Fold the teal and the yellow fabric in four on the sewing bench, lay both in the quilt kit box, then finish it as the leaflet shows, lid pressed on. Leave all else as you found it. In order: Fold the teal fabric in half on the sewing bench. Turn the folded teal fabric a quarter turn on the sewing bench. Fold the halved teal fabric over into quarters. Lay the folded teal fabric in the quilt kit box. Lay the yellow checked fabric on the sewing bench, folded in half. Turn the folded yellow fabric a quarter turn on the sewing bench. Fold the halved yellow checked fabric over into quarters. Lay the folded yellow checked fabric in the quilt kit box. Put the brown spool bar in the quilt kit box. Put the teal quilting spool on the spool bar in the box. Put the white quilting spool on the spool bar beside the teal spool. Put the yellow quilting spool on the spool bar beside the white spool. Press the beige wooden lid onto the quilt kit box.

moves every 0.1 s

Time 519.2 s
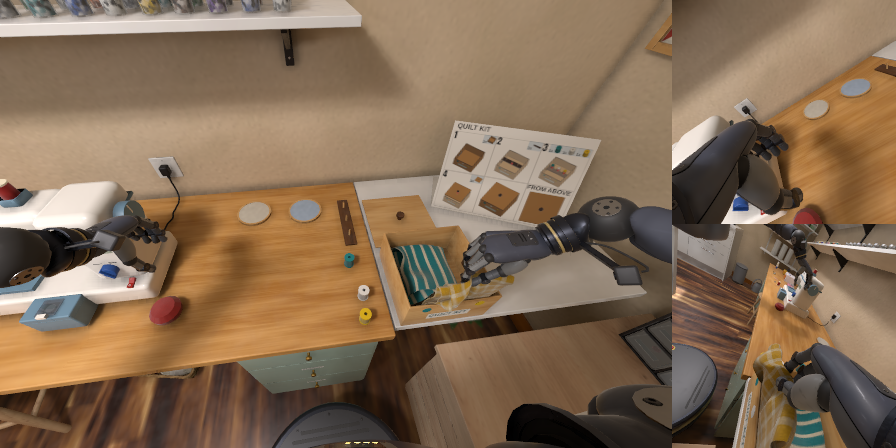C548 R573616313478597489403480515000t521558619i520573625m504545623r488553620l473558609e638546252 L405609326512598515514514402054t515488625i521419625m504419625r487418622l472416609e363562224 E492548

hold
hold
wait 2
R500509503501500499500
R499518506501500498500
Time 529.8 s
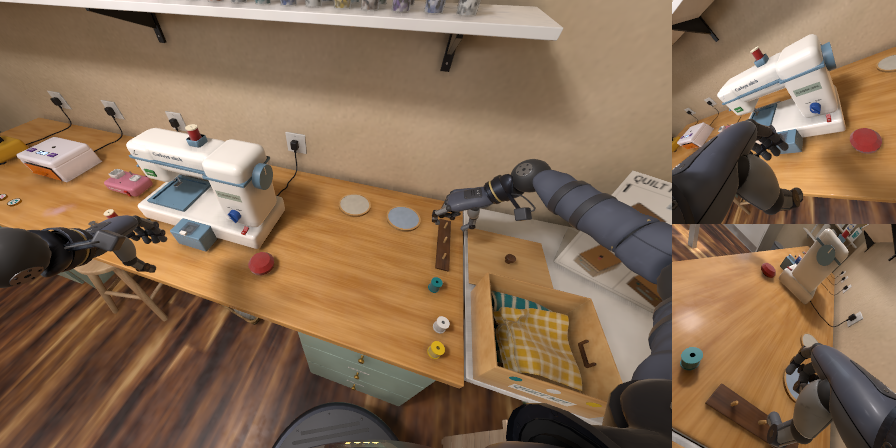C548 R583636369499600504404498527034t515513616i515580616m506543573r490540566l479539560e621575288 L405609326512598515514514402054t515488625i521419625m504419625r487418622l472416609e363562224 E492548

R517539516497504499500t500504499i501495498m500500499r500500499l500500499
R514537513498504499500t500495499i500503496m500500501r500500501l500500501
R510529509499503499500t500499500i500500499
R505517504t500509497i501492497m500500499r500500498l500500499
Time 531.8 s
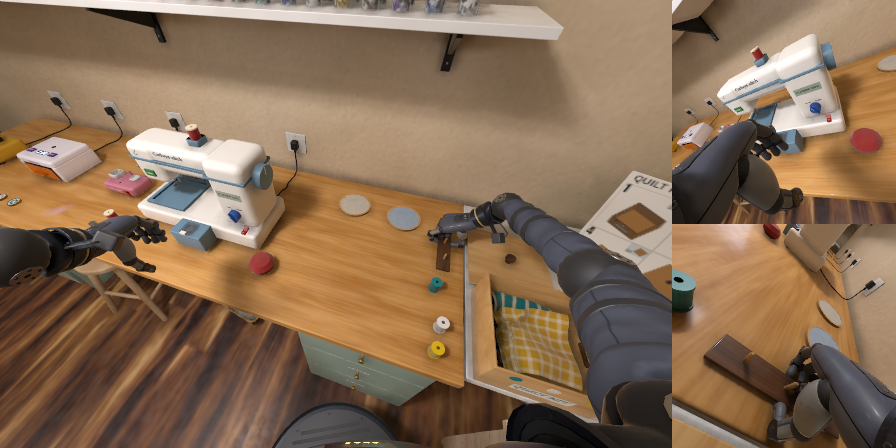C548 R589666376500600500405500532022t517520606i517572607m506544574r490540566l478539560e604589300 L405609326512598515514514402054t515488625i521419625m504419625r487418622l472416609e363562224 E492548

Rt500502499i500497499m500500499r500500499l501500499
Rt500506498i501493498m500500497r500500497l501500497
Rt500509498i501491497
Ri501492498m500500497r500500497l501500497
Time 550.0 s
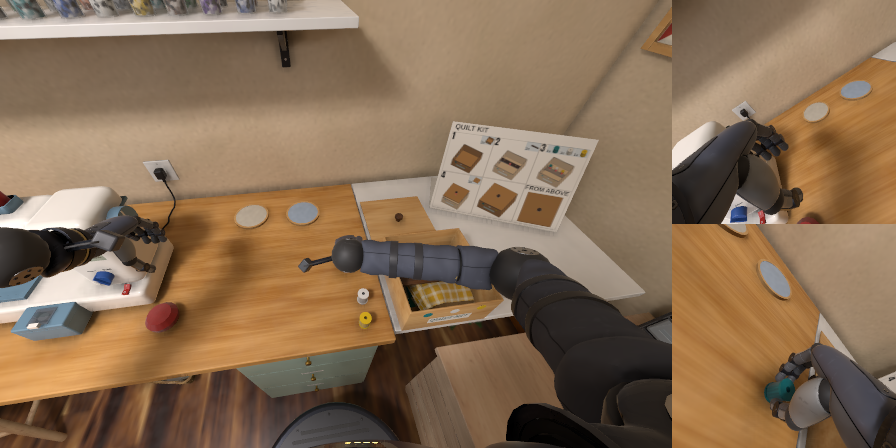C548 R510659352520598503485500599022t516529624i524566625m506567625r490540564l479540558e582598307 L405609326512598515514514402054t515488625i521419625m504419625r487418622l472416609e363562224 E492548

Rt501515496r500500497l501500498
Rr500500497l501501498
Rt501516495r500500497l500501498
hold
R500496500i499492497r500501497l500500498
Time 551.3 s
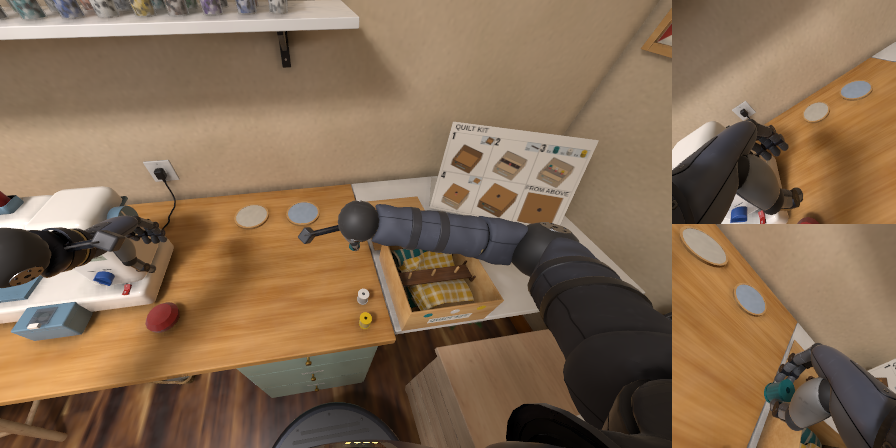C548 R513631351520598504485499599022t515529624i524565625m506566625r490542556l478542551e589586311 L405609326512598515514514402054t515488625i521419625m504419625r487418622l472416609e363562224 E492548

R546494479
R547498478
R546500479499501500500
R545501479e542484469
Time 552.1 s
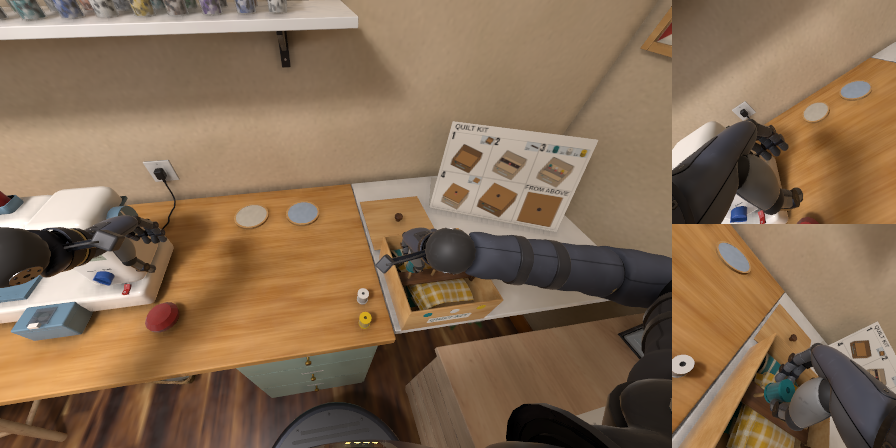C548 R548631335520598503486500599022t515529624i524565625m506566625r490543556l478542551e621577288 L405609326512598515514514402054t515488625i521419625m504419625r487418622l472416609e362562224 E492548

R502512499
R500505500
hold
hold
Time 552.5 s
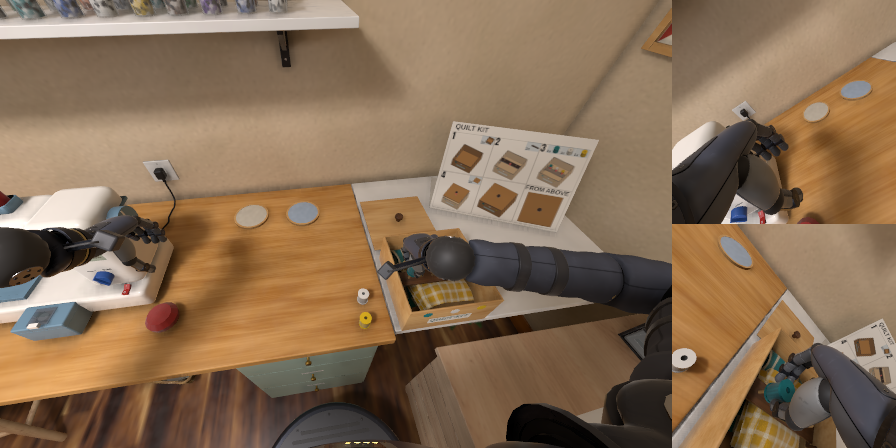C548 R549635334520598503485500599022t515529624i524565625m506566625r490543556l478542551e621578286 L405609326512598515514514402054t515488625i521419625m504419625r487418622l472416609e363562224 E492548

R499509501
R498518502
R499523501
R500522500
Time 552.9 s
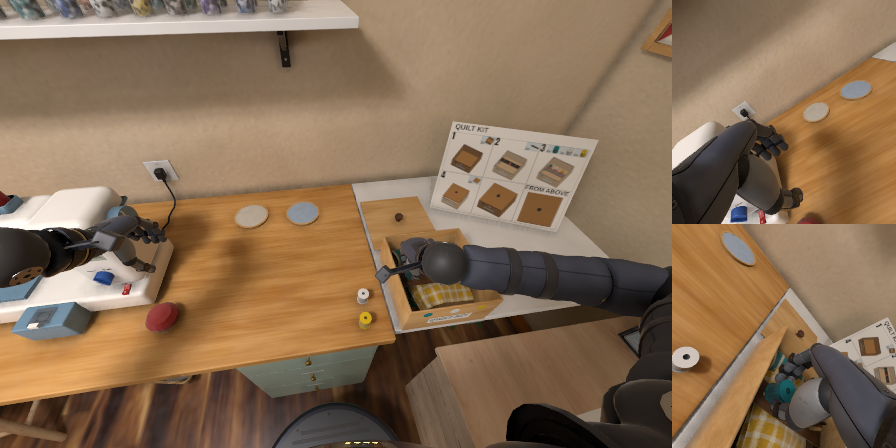C548 R549639335520598503485500599022t515528624i524564625m506566625r490543556l478542551e620581287 L405609326512598515514514402054t515488625i521419625m504419625r487418622l472416609e363562224 E492548

R500515500
hold
hold
hold
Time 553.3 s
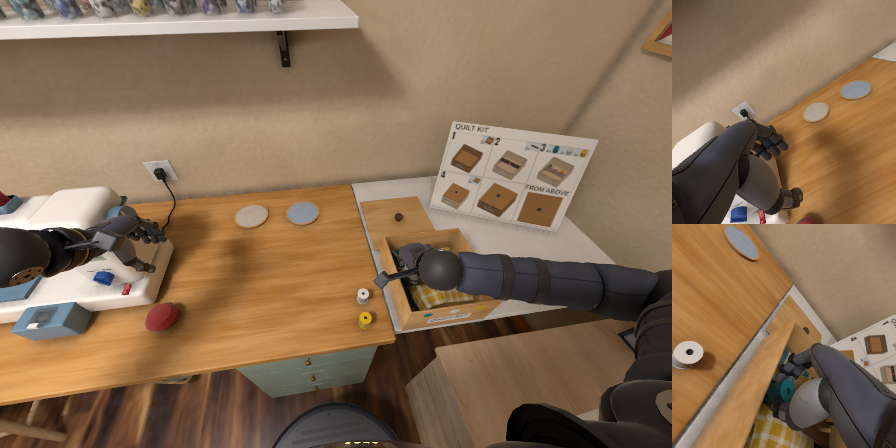C548 R549644335520598503485500599022t515528624i524565625m506566625r490543556l478542551e620582286 L405609326512598515514514402054t515488625i521419625m504419625r487418622l472416609e362562224 E492548

Rt502512497i499495499m500493498
Rt501504499i500498500m500498499
Rt500499500i500501500m500501500
Rt500498500i500502500m500502500
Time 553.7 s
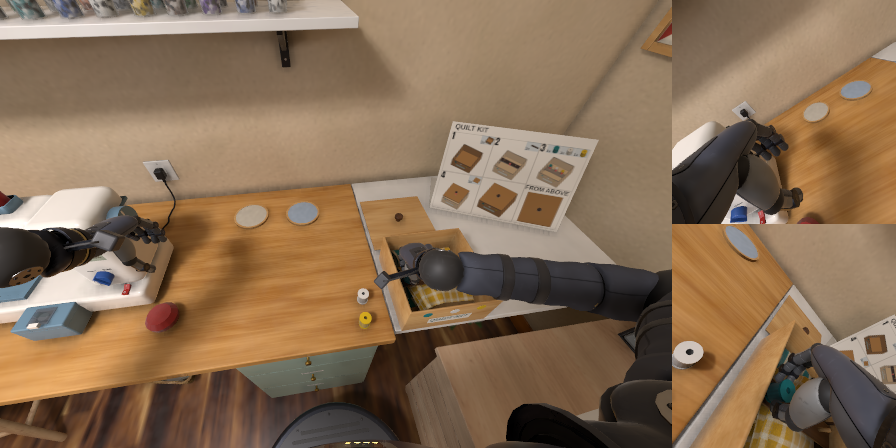C548 R549644335520598503485500599024t515527624i524566625m506567625r490543556l478542551e620582286 L405609326512598515514514402054t515488625i521419625m504419625r487418622l472416609e362562224 E492548

Rt500497500i500503500m500503500
Rt500496500i500504500m500504500
Rt500493500i500507500m500506500r500498504l500499504
Rm500505500l500499503
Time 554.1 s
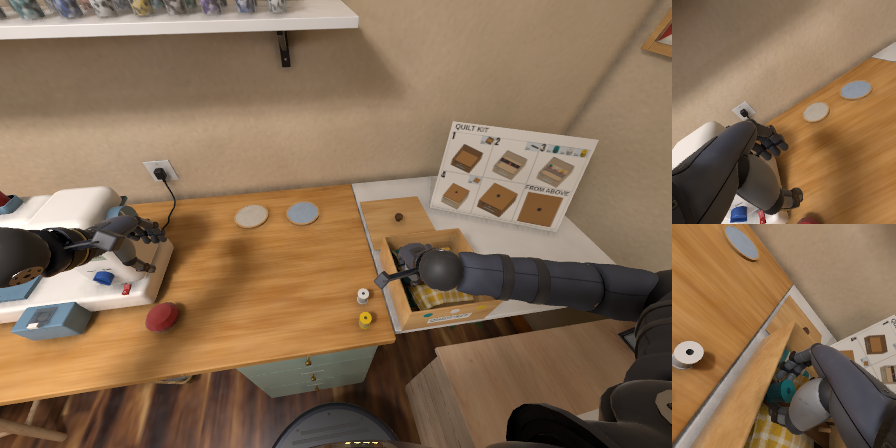C548 R549644334520598503485500599034t514523624i524571625m506572625r490543557l478541551e620582286 L405609326512598515514514402054t515488625i521419625m504419625r487418622l472416609e363562224 E492548

Ri500504500r500498507l501498505
Rr500500504l500500503
R500498500t501498500i500502500m500501500r500500504l500500503
R500486500l500500503
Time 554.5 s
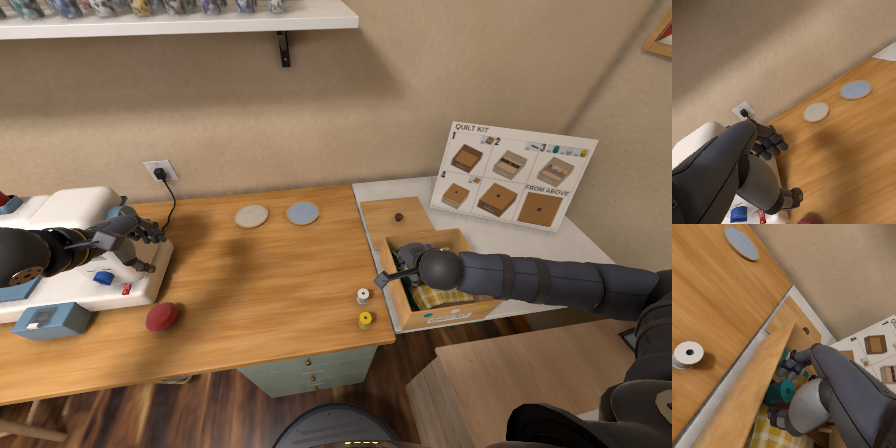C548 R549644334520598503485500599042t515519624i524575625m507575625r490541564l478540557e620582286 L405609326512598515514514402054t515488625i521419625m504419625r487418622l472416609e363562224 E492548

R499473500m500501500r500500502l500500502e502488504
R496461499r500500502e501485507
R490458497t500497500i500502500m500502500l500499501e495488512
R475471493m500502500r500499501
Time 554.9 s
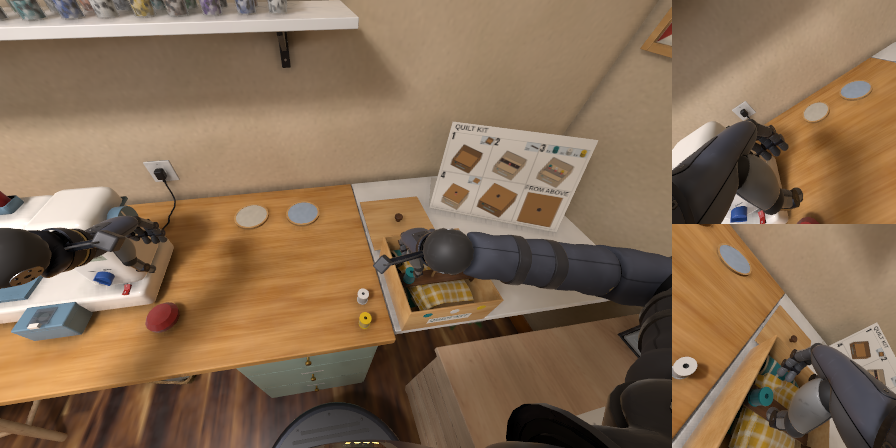C548 R546628334520598503486500599045t515517624i524577625m507577625r490541566l478539559e620578289 L405609326512598515514514402054t515488625i521419625m504419625r487418622l472416609e362562224 E492548

R460491488t500496500i500504500m500504500
R453508487500499499500l501500500
R454518487m500501500
R461528488e461526517
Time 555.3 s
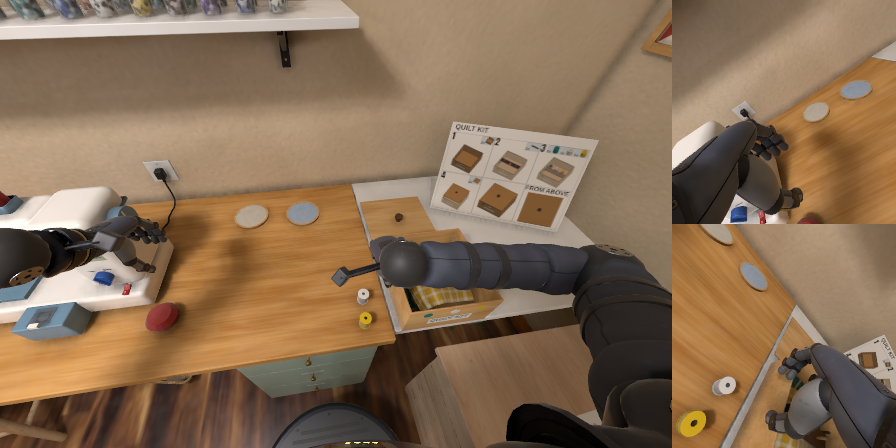C548 R527632328521598503485500599051t515514624i524580625m507580625r490540566l479539559e604587300 L405609326512598515514513402054t515488625i521419625m504419625r487418622l472416609e363562224 E492548

R468535490t500501500i499499500e469524509
R479534494e479520502
R488529496
R495517498
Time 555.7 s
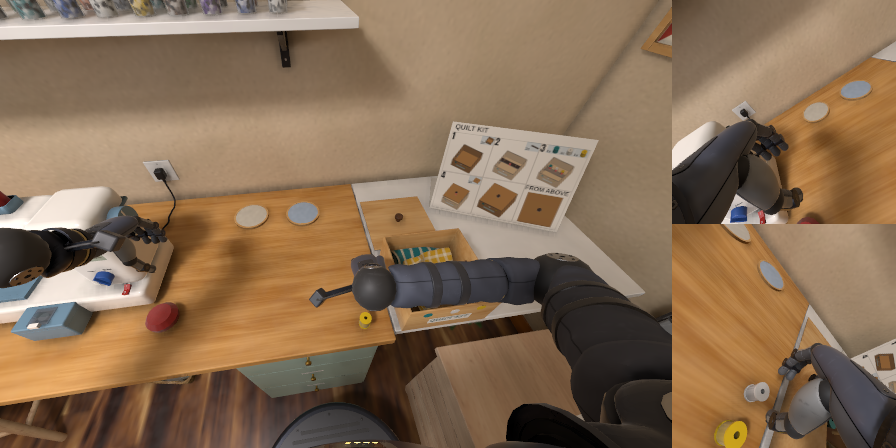C548 R519646326521598503485500599050t515515624i523579625m507580625r490540566l479539559e594596302 L405609326512598515514514402054t515488625i521419625m504419625r487418622l472416609e363562224 E492548

hold
hold
hold
hold
R501508501
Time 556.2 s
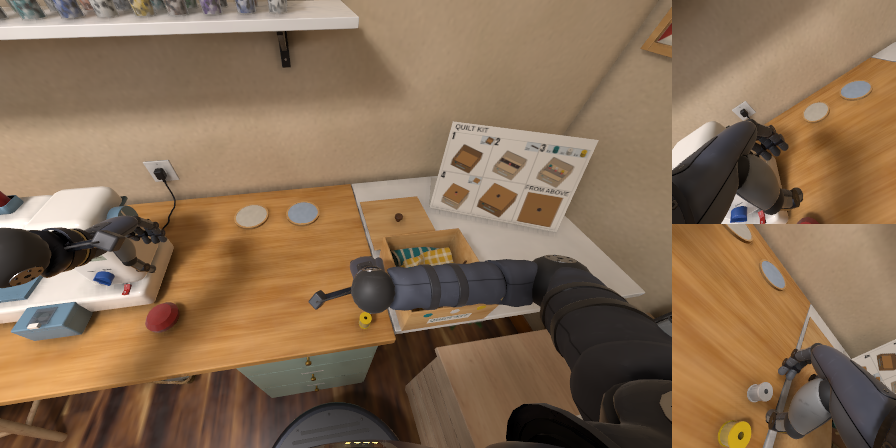C548 R519646326521598503485500599050t515515624i523579625m507580625r490540566l479539559e594597302 L405609326512598515514514402054t515488625i521419625m504419625r487418622l472416609e363562224 E492548

R501517502
R501522501
R501522500
R500520500
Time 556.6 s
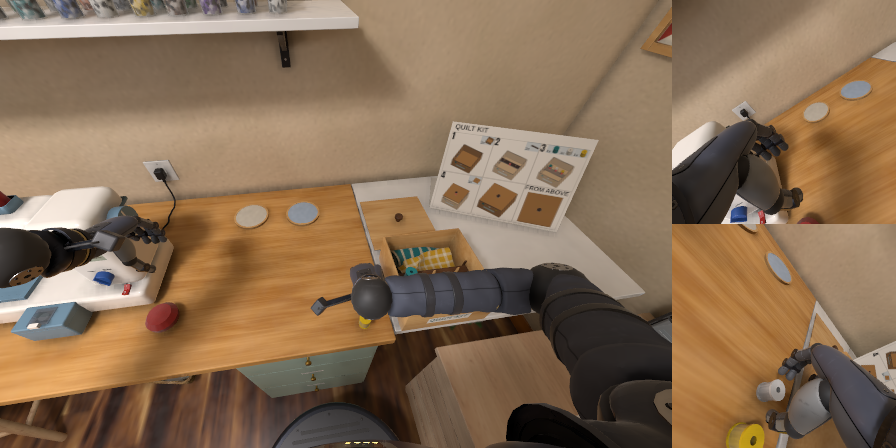C548 R519655326521598503485500599050t515515624i523579625m507579625r490540566l479539559e594599300 L405609326512598515514514402054t515488625i521419625m504419625r487418622l472416609e363562224 E492548

R500517500
R500510500
hold
R500500500
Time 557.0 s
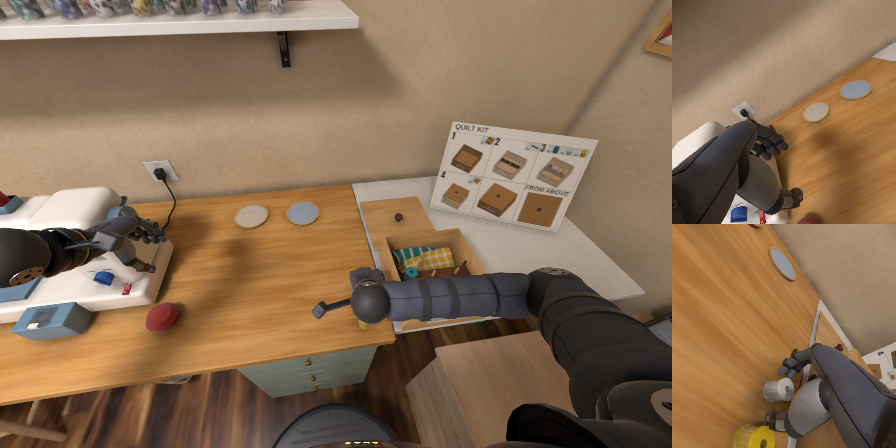C548 R519659326521598503485500599050t515515624i523579625m507580625r490540566l479539559e594601298 L405609326512598515514514402054t515488625i521419625m504419625r487418622l472416609e363562224 E492548

Rt500504500i500496500m500496500e500497502
Rt500512500i500489500m500488500
Ri500488500m500488500
Rt500510500i500489500m500489500
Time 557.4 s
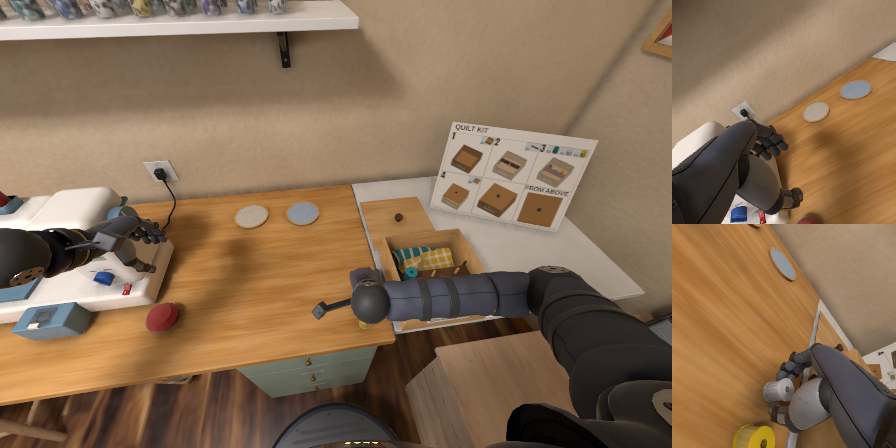C548 R519659326521598503485500599031t515524624i523570625m507570625r490540566l479539559e594601299 L405609326512598515514514402054t515488625i521419625m504419625r487418622l472416609e363562224 E492548

Rt500502500i500496500
Rt500497500i500501500m500499500
Rt500505499i500498500m500498499r500500499
Rt501511498i500495499m499495498r500500497l500500497
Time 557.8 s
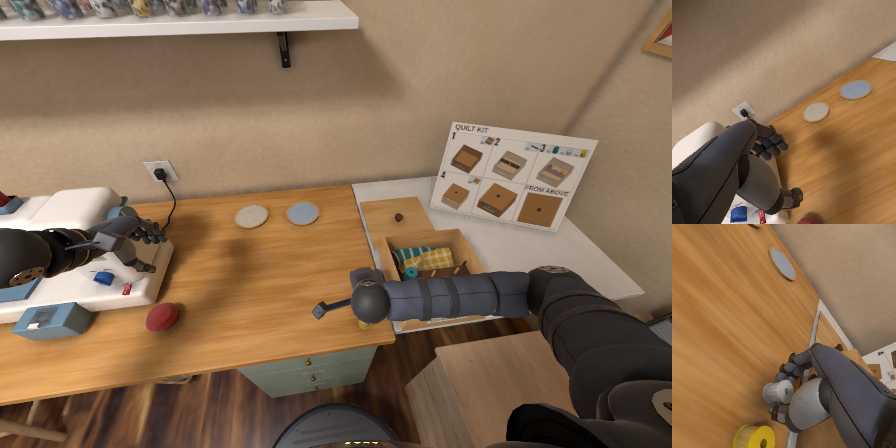C548 R519659326521598503485500599025t515526624i523566625m507565625r490540566l479539559e594600299 L405609326512598515514514402054t515488625i521419625m504419625r487418622l472416609e363562224 E492548

Rt501508498m500496498
Rr500500497l501500497
Rt501508498i499495498m500495498r500500497l501501498
Rt501511497i499494498r500500497l501501498
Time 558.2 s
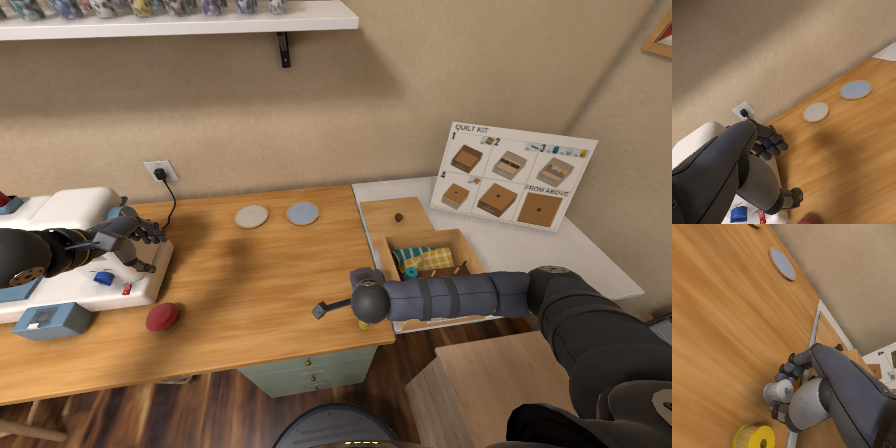C548 R519659326521598503485500599023t515526624i524565625m507564625r490540561l479540555e594600299 L405609326512598515514514402054t515488625i521419625m504419625r487418622l472416609e363562224 E492548

Rt501511498r500500497l500500498
R500498500m500495499r500500497l500500498
R500486500l500500498
R500472500
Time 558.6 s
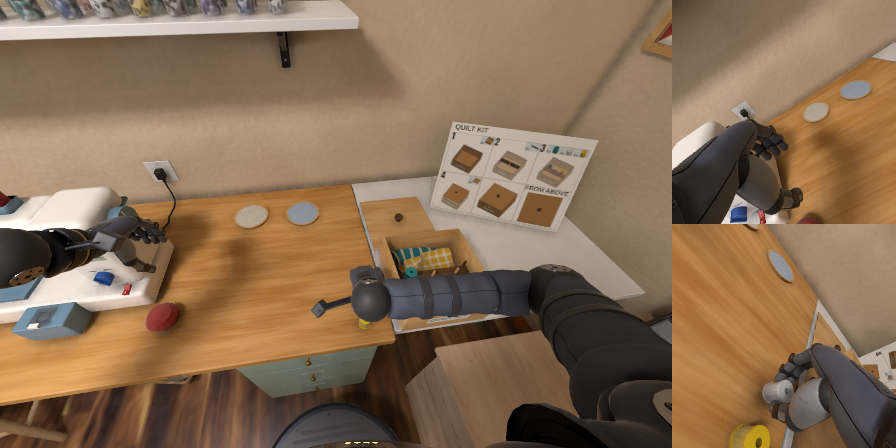C548 R519655326521598503485500599023t515527624i524565625m507564625r491540558l479540553e594600299 L405609326512598515514514402054t515488625i521419625m504419625r487418622l472416609e363562224 E492548

R500458501t501511497r499501498l500501498
R501450502e501481513
R504448504t501512497i499494499m499494498e504477514
R511452506t501514496i499493498m499493497r500502499l500501499
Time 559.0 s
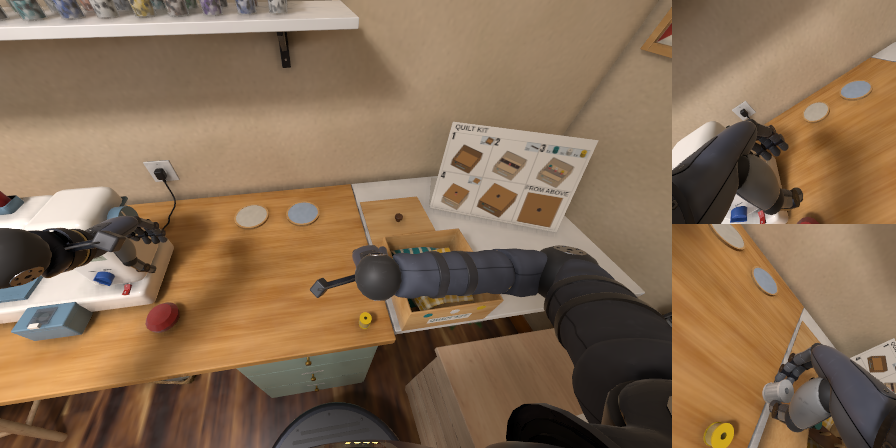C548 R520635327521598503484500599023t515527624i524565625m506564625r490541557l478541551e595593304 L405609326512598515514514402054t515488625i521419625m504419625r487418622l472416609e363562224 E492548

R528468508t501516496i499492498
R544484509t501514496m500494497
R552495510t500512497i499494498m500495498r500501499
R554498510t500511497
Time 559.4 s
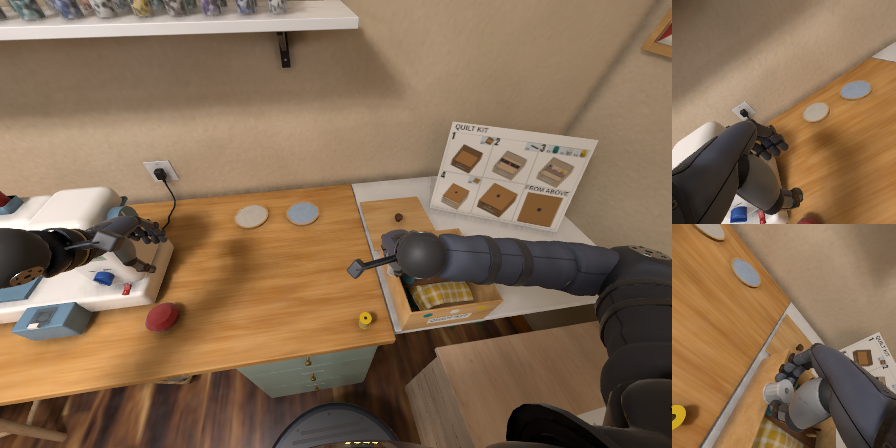C548 R538628332521598503485500599022t515527624i524565625m506564625r490543556l478542550e610583297 L405609326512598515514514402054t515488625i521419625m504419625r487418622l472416609e362562224 E492548

R553500510500501500500e545471462
R552500509i499494499
R549503509t501511497
R545508508t501512497
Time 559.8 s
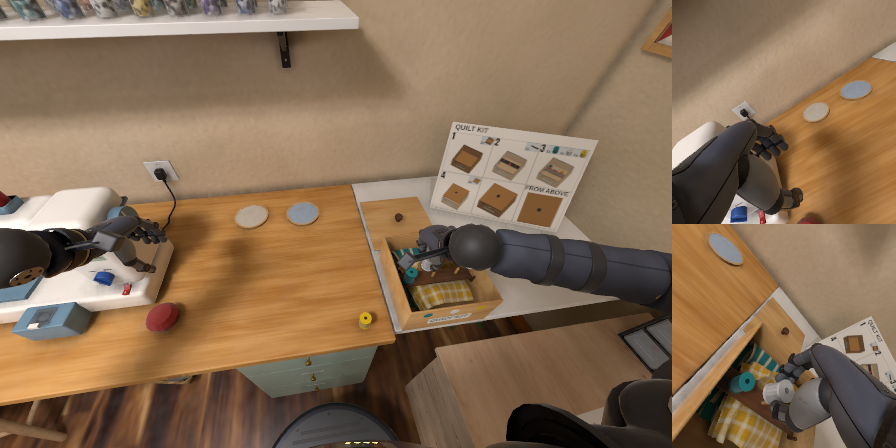C548 R560629336521598503485500599023t515527624i523565625m506564625r490543555l478542550e627572281 L405609326512598515514514402054t515488625i521419625m504419625r487418622l472416609e363562224 E492548

R530515506t502514497i499493498m500494498
R514520502t501512497i499494498m500495498
R504514501t502514497i499493498m500494498
R501505500t501511497i499494498m500495498
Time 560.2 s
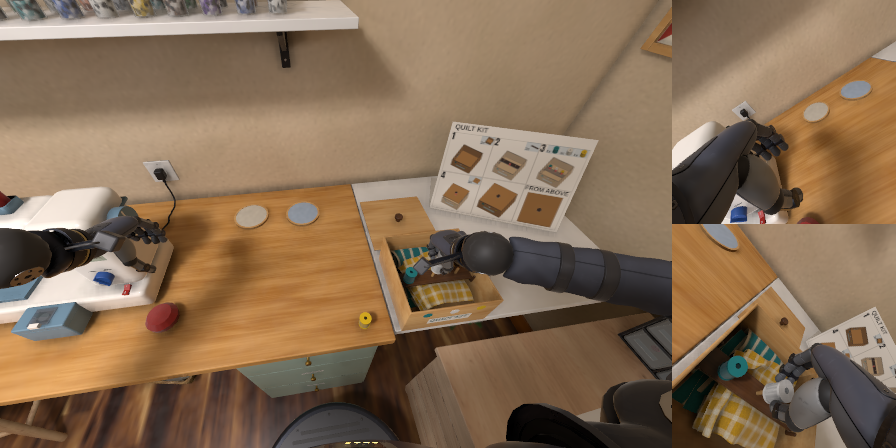C548 R566635337521598503485500599022t515527624i523565625m506564625r490543555l478542550e630570275 L405609326512598515514513402054t515488625i521419625m504419625r487418622l472416609e363562224 E492548

hold
hold
R500509501
R500519502500501500500
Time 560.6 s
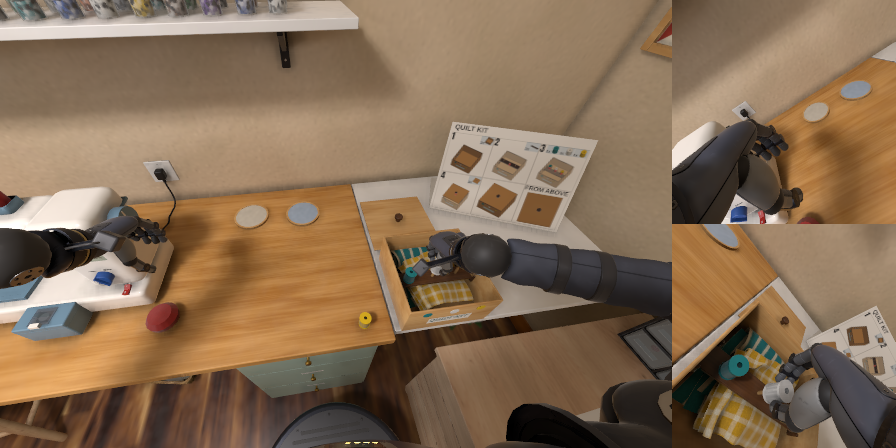C548 R566636337521598503485500599023t515527624i523565625m506564625r490543555l478542550e630570275 L405609326512598515514514402054t515488625i521419625m504419625r487418622l472416609e362562224 E492548

R500523501
R500522500
R500514500
R500505499t501513497i499493499
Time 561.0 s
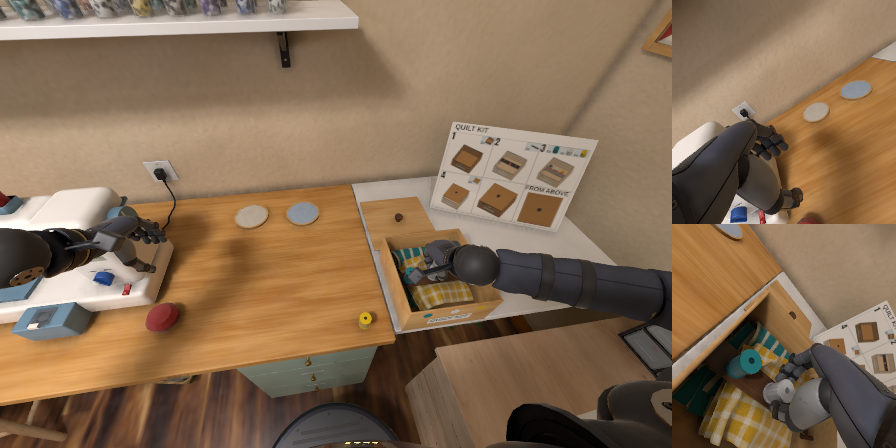C548 R566645337521598503486500599022t515527624i523565625m506563625r490543555l478542550e629574276 L405609326512598515514513402054t515488625i521419625m504419625r487418622l472416609e362562224 E492548

Rt501511498i500494499
hold
Rt501508498i499495499m500496499
Rt500503499i499498499m500499499
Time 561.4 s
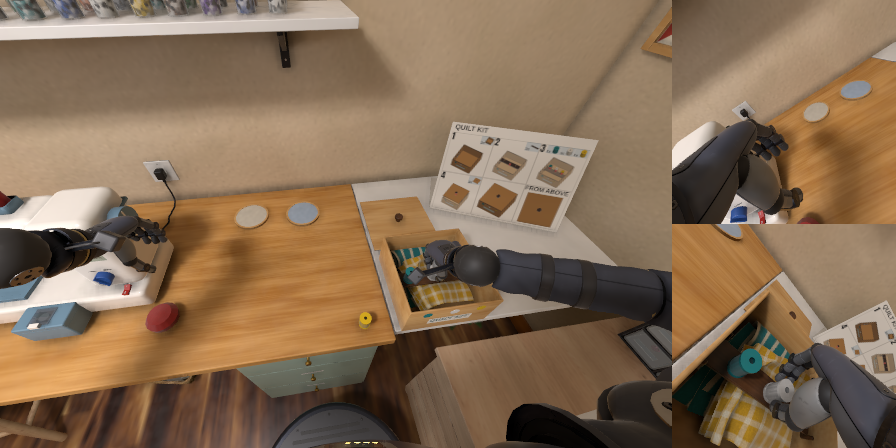C548 R566645337521598503486500599023t515527624i524566625m507564625r490543555l478542550e629574276 L405609326512598515514514402054t515488625i521419625m504419625r487418622l472416609e363562224 E492548

Rt500499500i499501500m500501500
Rt500498500i500502500m500502500
Rt500497500i500503500m500503500
Rt500496500i500504500m500504500
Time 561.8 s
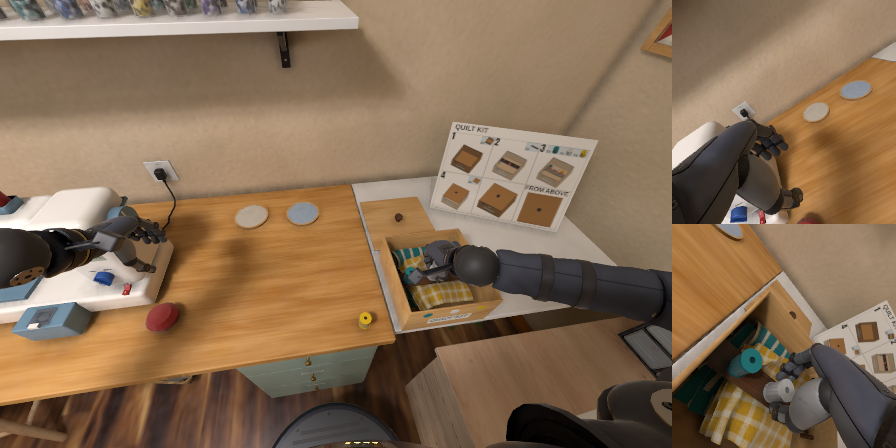C548 R566645337521598503486500599029t515525624i523569625m507567625r490543555l478542550e629574276 L405609326512598515514514402054t515488625i521419625m504419625r487418622l472416609e363562224 E492548

Rt500494500i500507500m500509500r500498504l501498502
Rm500507500r500499503l501498505
Rt500496500r500498507
Rr500499504l500499506
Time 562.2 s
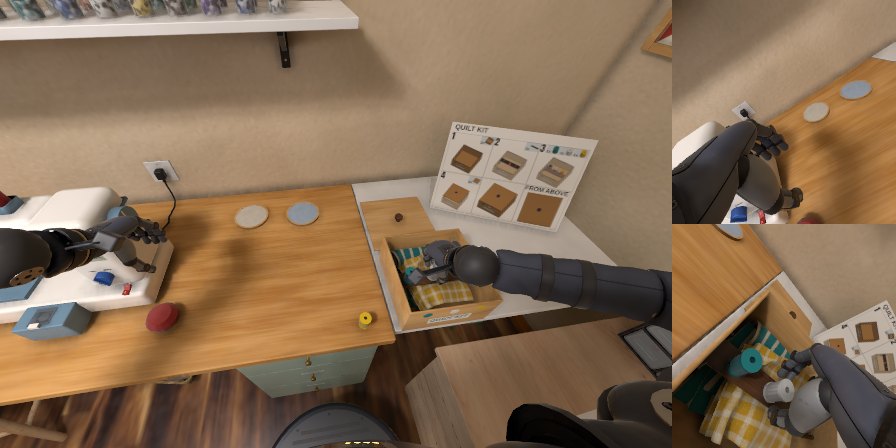C548 R566645337521598503486500599041t515519624i523575625m507575625r490541561l479540555e629574276 L405609326512598515514514402054t515488625i521419625m504419625r487418622l472416609e363562224 E492548

R500498500m500501500
R500486500r500500502l500500504
R499473500t500499500i500501500m500501500r500500502
R496461498r500500502
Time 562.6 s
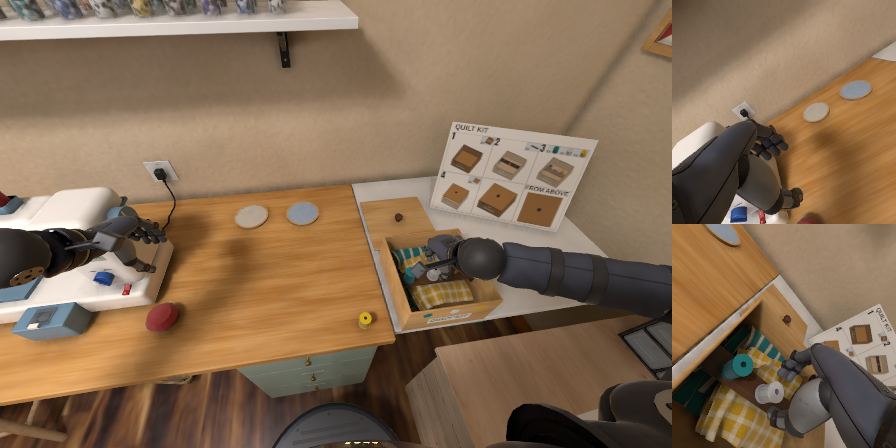C548 R566637337521598503486500599043t514518624i523576625m507576625r490540564l478539560e630572275 L405609326512598515514514402054t515488625i521419625m504419625r487418622l472416609e362562224 E492548

R491457495t500498500i500502500m500502500r500500502
R478469487e495497513
R464486479t501498500i500502500m500502500
R457499475500499500500
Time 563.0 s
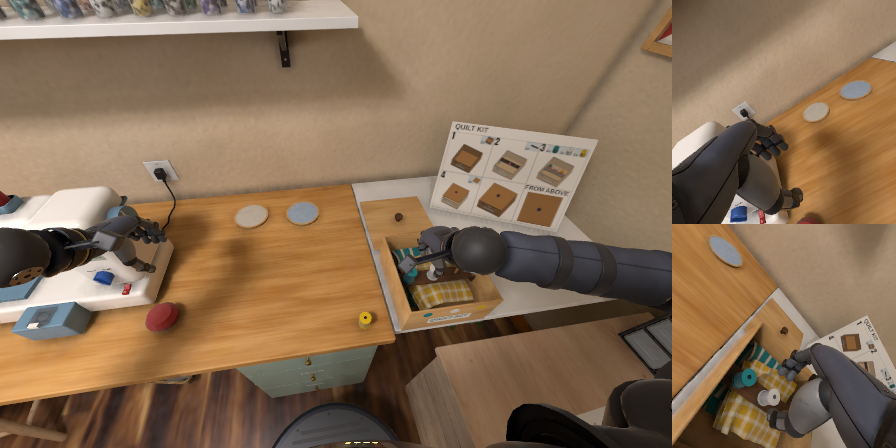C548 R555626330521598503486500599046t515516624i523578625m507578625r490540566l479540560e627571280 L405609326512598515514514402054t515488625i521419625m504419625r487418622l472416609e362562224 E492548

R456505474t500498500i500502500m500502500
R456507474
R455507474t500498500i500502500m500502500
R456511474499499500500e456532529
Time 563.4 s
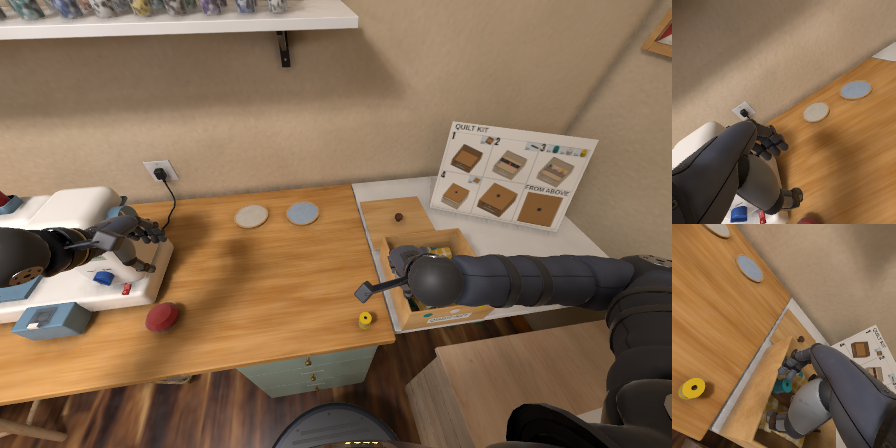C548 R538628321521598504485500599050t515515624i523579625m507580625r490540566l479540560e613584293 L405609326511598515514514402054t515488625i521419625m504419625r487418622l472416609e362562224 E492548

R459517475m499500500e456531522
R464526478e459531513
R469533481i500499500m500499500e465530505
R477532486e475524499
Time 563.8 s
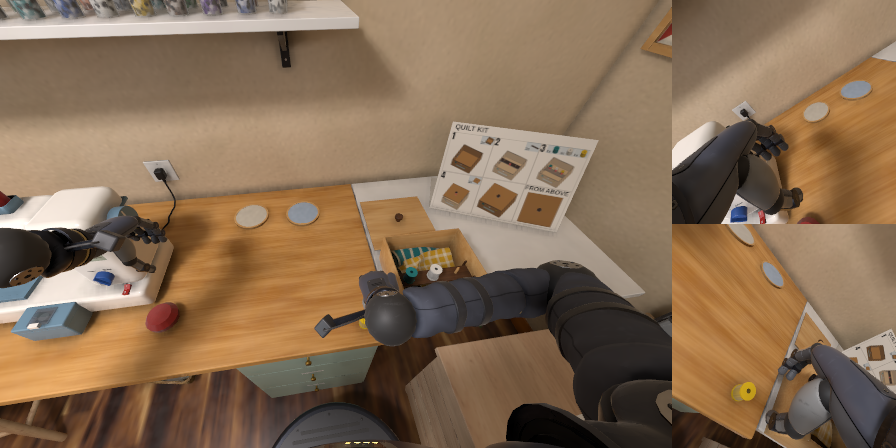C548 R521640310521598503484500599051t515514624i523580625m506580625r490540566l479540560e596597300 L405609326512598515514514402054t515488625i521419625m504419625r487418622l472416609e363562224 E492548

R486526491e485516497
R493515496
hold
hold
R501500500
